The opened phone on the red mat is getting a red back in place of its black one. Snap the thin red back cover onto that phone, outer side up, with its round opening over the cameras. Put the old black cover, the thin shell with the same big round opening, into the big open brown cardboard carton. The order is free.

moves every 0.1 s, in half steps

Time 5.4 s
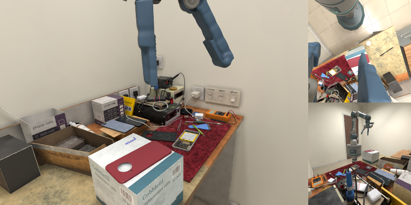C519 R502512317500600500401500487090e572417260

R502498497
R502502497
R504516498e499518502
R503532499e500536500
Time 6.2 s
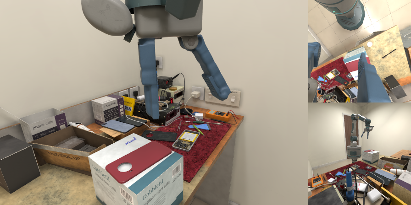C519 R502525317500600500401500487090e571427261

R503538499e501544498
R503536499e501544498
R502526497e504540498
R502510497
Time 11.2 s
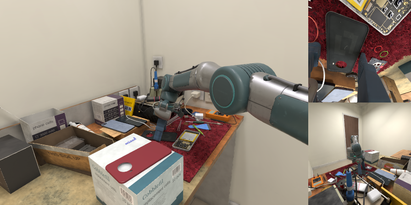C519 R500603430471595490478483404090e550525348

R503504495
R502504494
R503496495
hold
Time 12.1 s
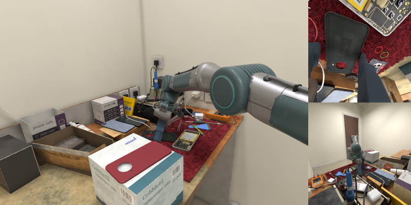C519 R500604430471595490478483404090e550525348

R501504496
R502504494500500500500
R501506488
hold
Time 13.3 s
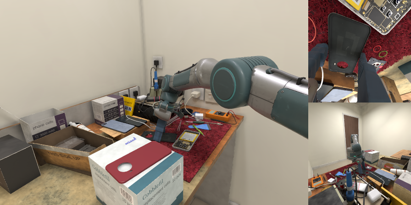C519 R500603428470595491478483404078e550521347

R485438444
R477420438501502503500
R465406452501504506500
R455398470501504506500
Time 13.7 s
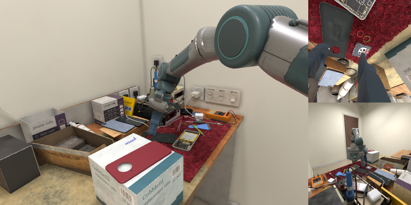C519 R495589419468594492477484404077e548499340

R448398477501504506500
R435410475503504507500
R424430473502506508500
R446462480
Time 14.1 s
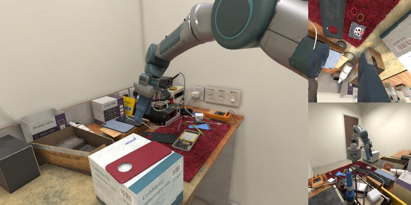C519 R480570413463593494474484405075e545490333

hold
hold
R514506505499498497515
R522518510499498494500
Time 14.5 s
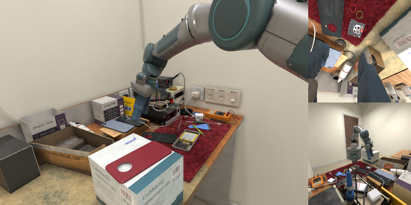C519 R480571414465593494474484405075e543490333

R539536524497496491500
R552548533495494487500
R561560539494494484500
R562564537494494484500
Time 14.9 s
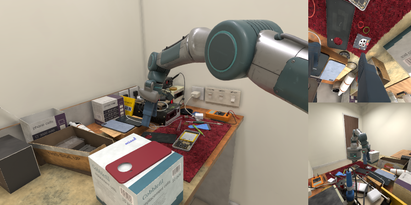C519 R489580420472596490476483405090e544504340

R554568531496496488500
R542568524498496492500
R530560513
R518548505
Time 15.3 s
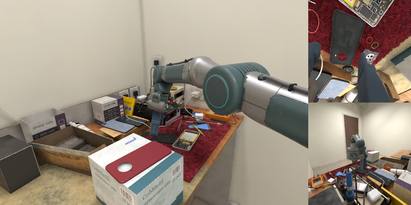C519 R497594426479597487477482404090e546524346

R512532501
R508522498
hold
hold
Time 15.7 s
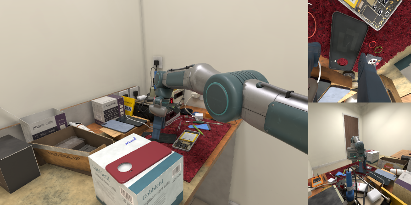C519 R499600427479597487477482404090e546528347

R503496495
hold
hold
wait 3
R503500492
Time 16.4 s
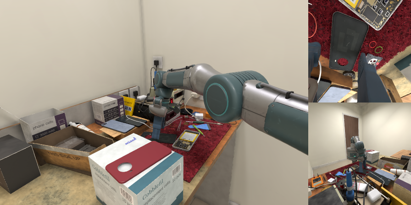C519 R499600427479597487477483404090e546529347

R503504492
R502506489502502501500
R502508489
R502506489
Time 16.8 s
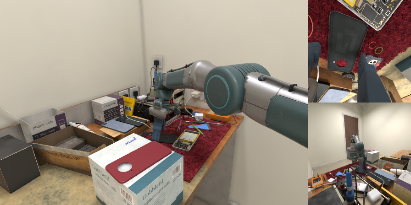C519 R498601427479597488477483404090e546524346

R502510494
R502508497
R502508497
R503506495
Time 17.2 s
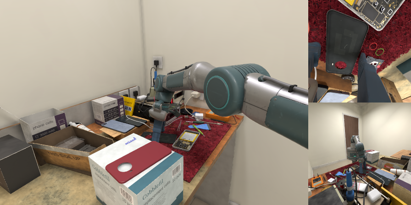C519 R498604426479597488476483404090e546525346

R503504495
R503502495
R503496495
hold
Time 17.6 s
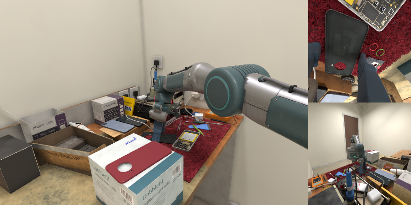C519 R498604426479597488476483404090e546525346

R502496497
hold
hold
hold
R503498495500500500486
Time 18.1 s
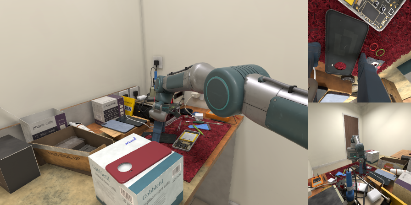C519 R498604426479597488476483404090e546525346

R503500495
R503504495
hold
hold
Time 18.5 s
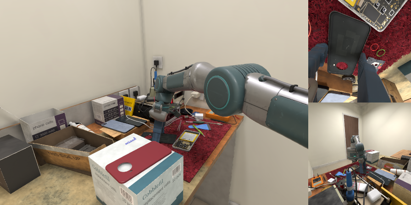C519 R499604427479597490476485404078e546525346

R501506491496500502500
R501506491496500502497
hold
hold
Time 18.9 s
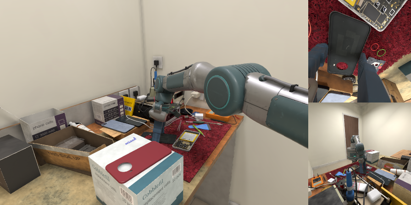C519 R498604427479597490476485404078e546525346

R500494490
R500484490
R500476490
R502474494
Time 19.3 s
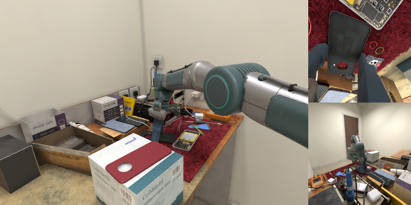C519 R498602426479597488476483404078e546524346

R502482494
R503492495
hold
R503496495
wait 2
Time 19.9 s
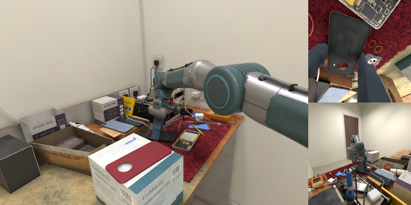C519 R498600426478597488476483404078e546524346

hold
R500486483
R495472468
R485444458501502503500
R476424457502502504500
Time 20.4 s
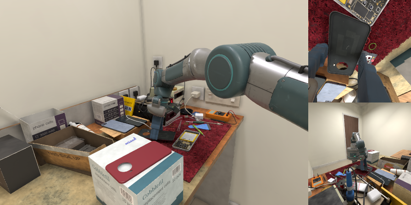C519 R496596422478597488476483405078e546512343

R468406466503504507500
R461398476504504508500
R452400482503506509500
R440410478503504509500
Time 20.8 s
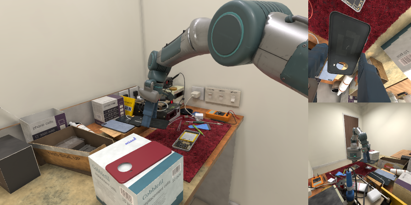C519 R489579417473596491474484405078e544496337

R424430473503504509500
R411448471503504509500
R400470469503506509500
R396486468505506511500
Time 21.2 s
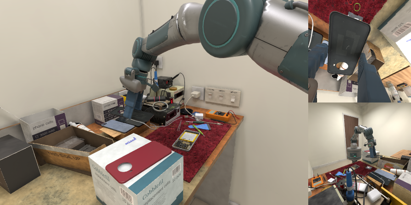C519 R470566411466594495472485405078e538493332

R394496467505506511500
R396496468505504511500
R396496468505504511500
R396496468505506511500
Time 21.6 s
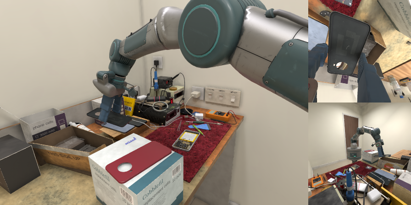C519 R448565405460592499469486406078e529496328

R396496468505506511500
R396496468505506511500
R403504468505504511500
R413512472505504511500
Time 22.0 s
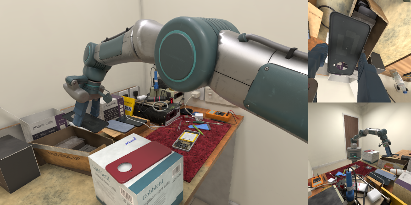C519 R429565399455589503467486407078e519505325

R432524478503504509500
R452530482502504508500
R475528488
R487518491502500504500
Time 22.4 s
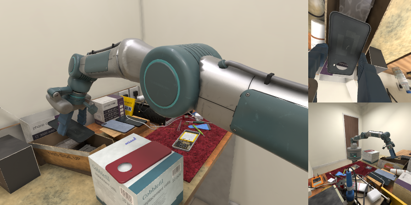C519 R415572395451587505465486407078e514513323

R496506495
hold
hold
R505498496
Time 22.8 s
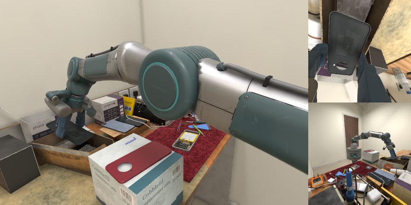C519 R414573395450586506466486407078e513513323

hold
hold
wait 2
R502498497
R498500496502502501500
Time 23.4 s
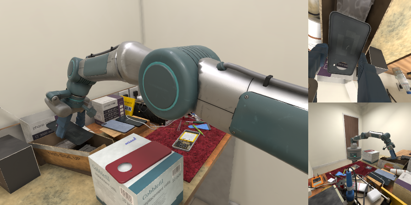C519 R414573395450586506465486407078e513514323

R498504496
R502506494
R505508496
R505508496
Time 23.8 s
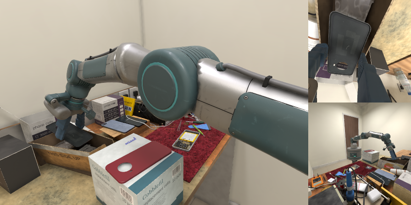C519 R414575395450586507465487407078e513513323

R504510498
R503510495
R503510495
R503508495
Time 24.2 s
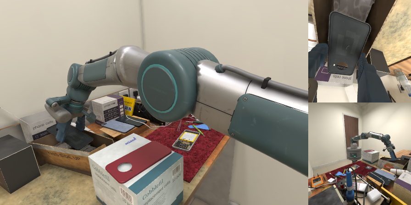C519 R413578395450586507465487407078e513514323

R504508498
R504508498
R504508498500500500500
R505508496
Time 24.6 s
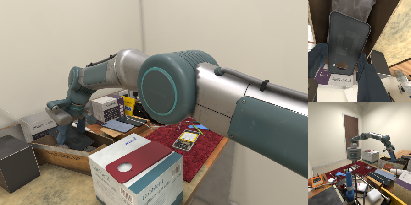C519 R413580395450586507465487407078e513515323

R505508496
R505508496
R505508496
R503508495
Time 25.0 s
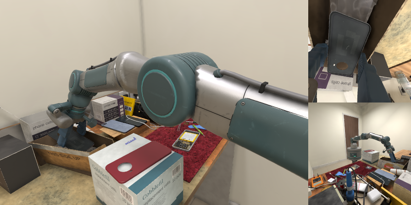C519 R414583395450586506465486407078e513516323

R502508497
R502508497
R504510498
R505508496
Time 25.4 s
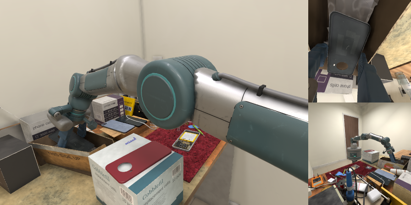C519 R413585395450586506465486407078e512517323

R505510496
R505508496
R505510496
R505508496
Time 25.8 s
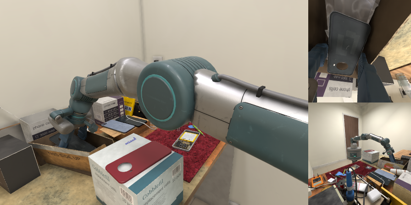C519 R414588395450586506465486407078e512518323

R502508497500500500505
R502504497
hold
hold
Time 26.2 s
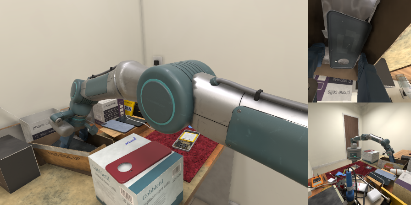C519 R413590395450586506465486407083e512519323

hold
hold
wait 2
R505494496
R507492493
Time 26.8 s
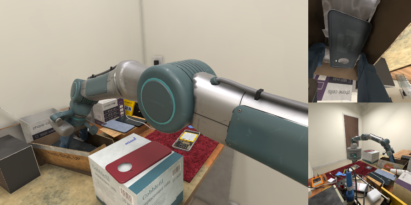C519 R413589395450586506465486407083e512519323

hold
hold
hold
hold
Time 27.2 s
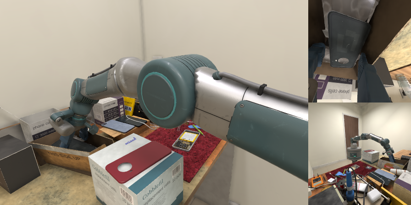C519 R414589394450586506465486407083e512517323

R504478498
R505456496
R505426496
R510410492500498500507
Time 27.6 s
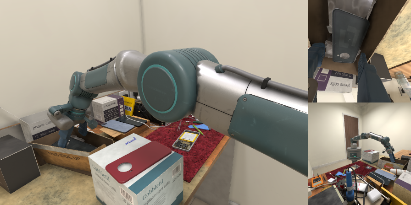C519 R414584394450586506465486407083e513513323

R527408482501492496500
R550420469500482493500
R569442455501474488500
R581462448500468486500
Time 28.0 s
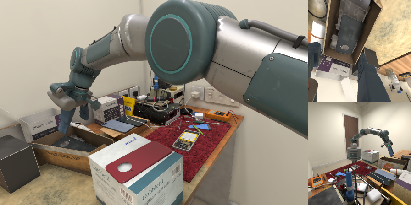C519 R422566389453588502474488404090e518497319

R584472444501464484500
R584474444502464482500
R584474444501464481500
R584476444501464481500
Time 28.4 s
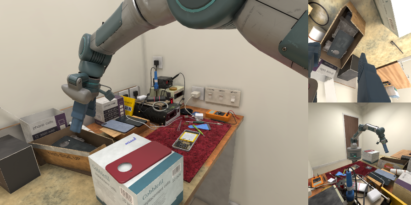C519 R439561378464593494497492400090e525481314

R588478446500464483500
R588478446500464483500
R588482446501464481500
R586484445501464481500
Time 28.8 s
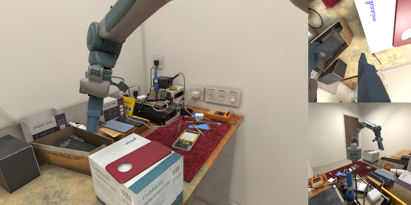C519 R454558369475596488518492402090e532469308

R586486445501464481500
R588486446501464481500
R588490446502464482500
R588490446501464484500
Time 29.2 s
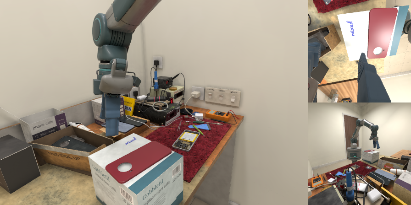C519 R473555357492599485543490410090e539460300

R588492446500464483500
R588494449501464481500
R581504451501466481500
R572516457501470484500
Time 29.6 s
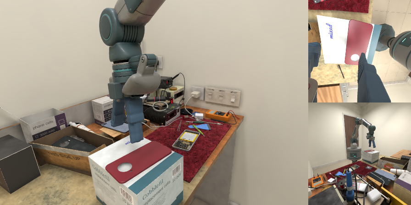C519 R490555347506599486562485423090e545452293

R551536467500482490500
R531546480
R514542490
R507526497
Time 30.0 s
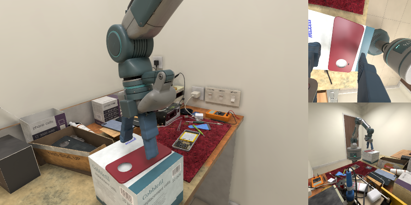C519 R497563343512598487567482428090e545451292

R501510498
R501502498
hold
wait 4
R500498500
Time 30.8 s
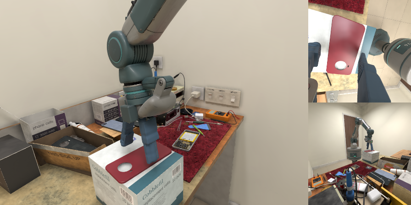C519 R497565343512598487567482428090e545452292

hold
hold
hold
hold
R503502499
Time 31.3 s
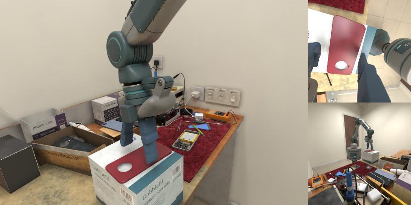C519 R497565343512598487567482428090e545452292

R503506499
R503510499
R501510498502502501500
R501510498
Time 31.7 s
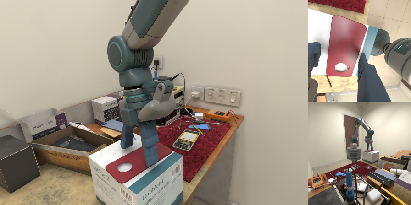C519 R497567343512598487567482428090e544453293

R501508498
R501508498
R501508498
R503508499
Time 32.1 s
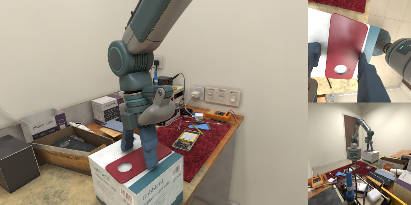C519 R497570343511599487566483427090e543453294

R504506498
R504504498
R501498498
hold
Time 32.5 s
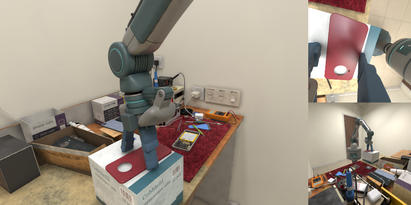C519 R497570343511599487566483427090e543454294

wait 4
R504502498500500500485
R504504498
hold
hold
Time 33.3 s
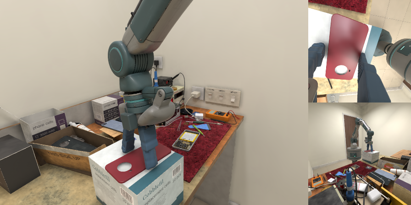C519 R496570344510599489567485427077e543453294

hold
R507508493
R507508493496500495497
R506508495496500495497
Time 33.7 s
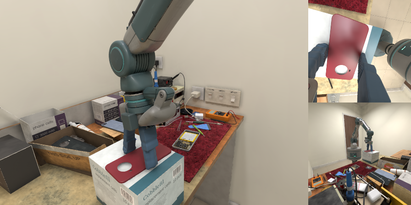C519 R496570344509599489567486427077e544453293

hold
hold
R506490495
R508472498
R514458519497498498500
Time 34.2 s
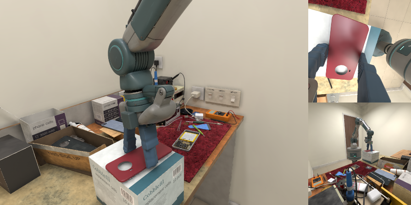C519 R497569344511599489567485427077e544453293

R521456543498496499500
R532472570501494498500
R540488590501492498500
R545498601503492499500
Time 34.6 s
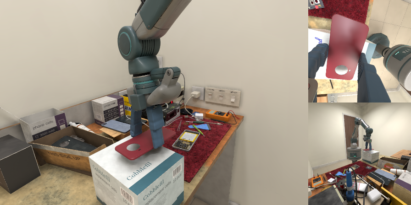C519 R502562357512599489569484430077e546454298

R544498602504492501500
R542498601504492501500
R544498602506490499500
R544498602506490499500
